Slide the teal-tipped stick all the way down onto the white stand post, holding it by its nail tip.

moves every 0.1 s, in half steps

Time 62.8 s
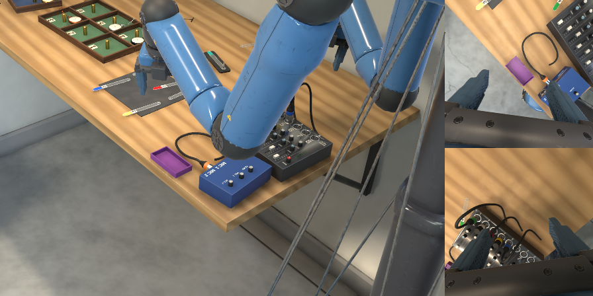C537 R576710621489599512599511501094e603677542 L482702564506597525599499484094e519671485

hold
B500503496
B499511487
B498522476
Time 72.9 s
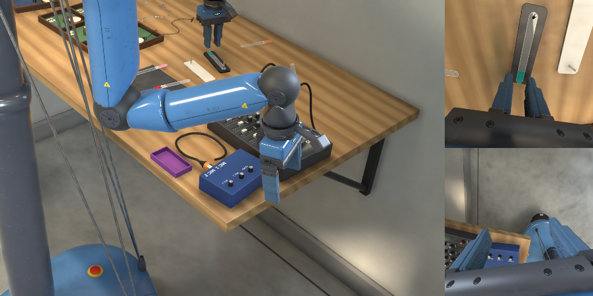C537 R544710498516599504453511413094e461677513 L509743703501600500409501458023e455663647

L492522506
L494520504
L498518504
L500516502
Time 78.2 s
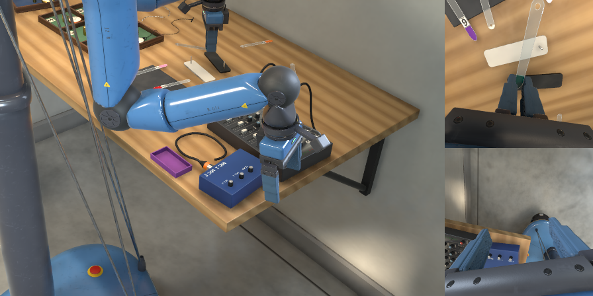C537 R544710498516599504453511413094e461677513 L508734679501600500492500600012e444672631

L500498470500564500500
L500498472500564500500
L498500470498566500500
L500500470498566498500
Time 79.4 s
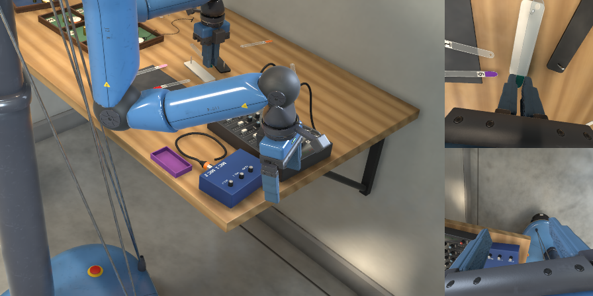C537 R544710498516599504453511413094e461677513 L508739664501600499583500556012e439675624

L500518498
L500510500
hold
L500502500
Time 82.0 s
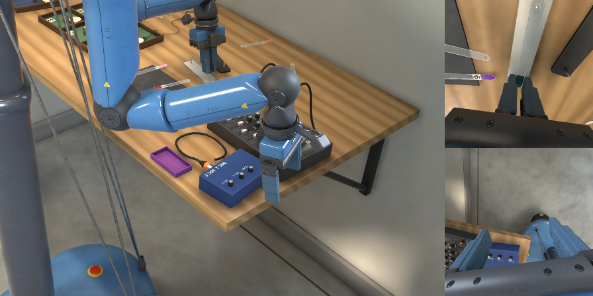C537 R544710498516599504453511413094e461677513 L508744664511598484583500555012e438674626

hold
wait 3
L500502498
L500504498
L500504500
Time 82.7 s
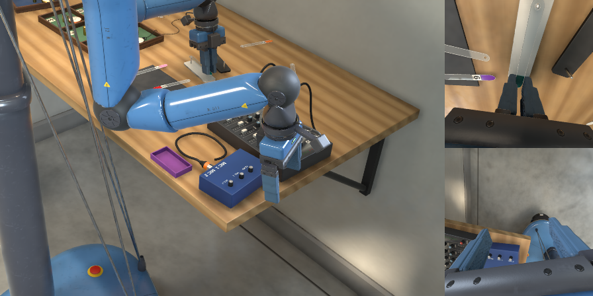C537 R544710498516599504453511413094e461677513 L508745664511598484583500555012e438674626

L500504500
hold
hold
hold
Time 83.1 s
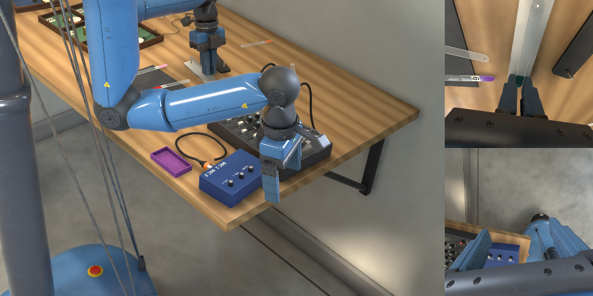C537 R544710498516599504453511413094e461677513 L508745664511598484583500555012e438674626

L498502500498500498500
L500508500494500496500
L500512500492500496500
L500514500494500496500
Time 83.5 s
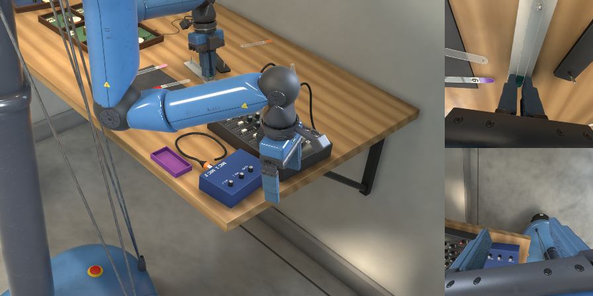C537 R544710498516599504453511413094e461677513 L508747664514597480583500555012e438674627

L500510502496500498500
L500506500
L500502500
hold
hold
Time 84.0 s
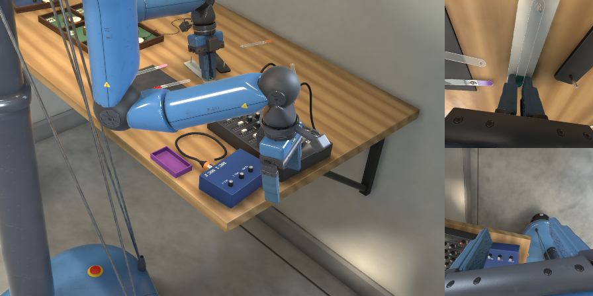C537 R544710498516599504453511413094e461677513 L508749664514597479583500555012e439674628

L500500500500500500518
hold
hold
hold
hold
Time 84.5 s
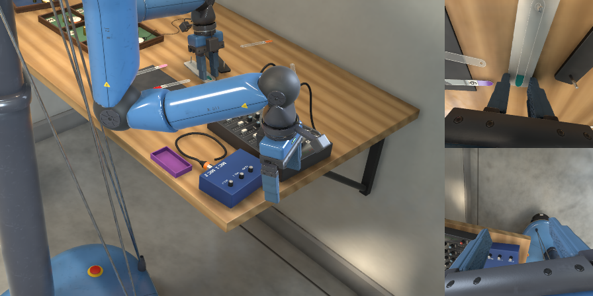C537 R544710498516599504453511413094e461677513 L508749664514597479583500555030e439674628

hold
L500494500
L500486500
L498472500500500498510
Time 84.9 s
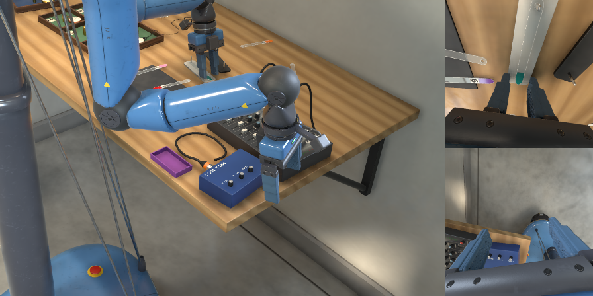C537 R544710498516599504453511413094e461677513 L508747664514597479583500555030e439674628

L498458500504500498500
L496450500510498497519
L496446500517496491500
L494446500523494489521
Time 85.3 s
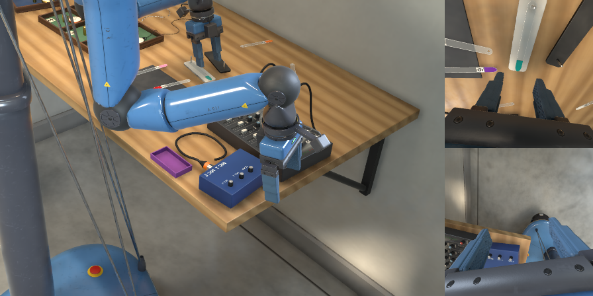C537 R544710498516599504453511413094e461677513 L507737664518597486582492556049e433676623

L492448500527492488500
L492450500529492486509
L492450500527494486500
L494458502523494489503
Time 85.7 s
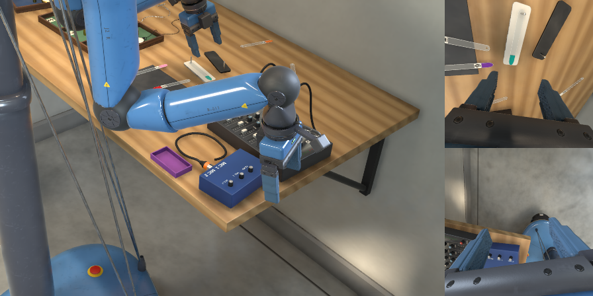C537 R544710498516599504453511413094e461677513 L505725664528596508577472557067e423677615

L496470502516496493500
L498484500508498494500
hold
hold
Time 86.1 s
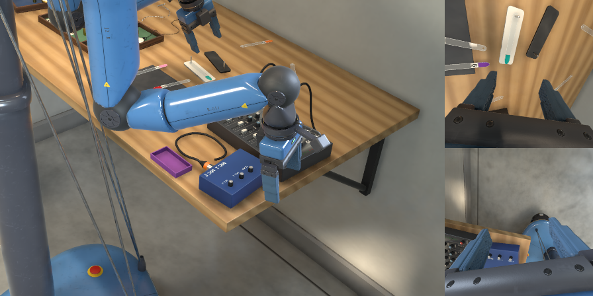C537 R544710498516599504453511413094e461677513 L505721664532593516575465556070e419677612

L500500500
hold
hold
hold
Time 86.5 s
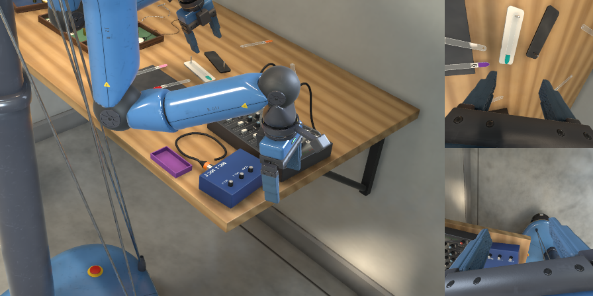C537 R544710498516599504453511413094e461677513 L505721664532593516575465556070e419677612

hold
hold
hold
hold
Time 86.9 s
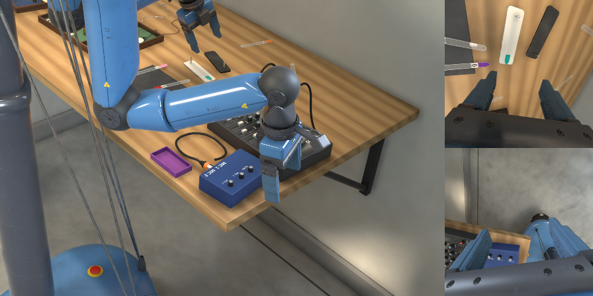C537 R544710498516599504453511413094e461677513 L505721664532593516575465556070e419677612

done
